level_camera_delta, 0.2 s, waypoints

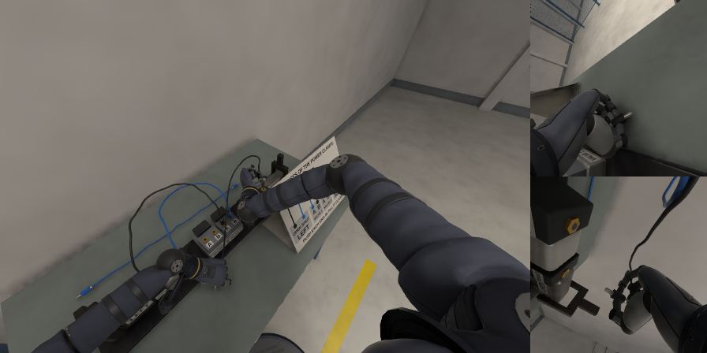R -18 549 567, 60 12 79, -80 3 60, 2, tips 20 34 106, 21 58 107, 7 45 63, -10 43 56, -22 41 51. L -165 741 224, -5 97 25, -98 -9 15, 4, tips 18 -33 107, 18 -58 108, 7 -45 65, -10 -42 57, -21 -41 52. Base. Camera 746, 0 71 70, 100 0 0

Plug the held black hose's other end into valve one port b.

R497498498500503499498t502516490i500486493m500500500r500500500l500500500 L499491499500500500497t501487493i502513493m500500500r500501501l500500501 B500500500
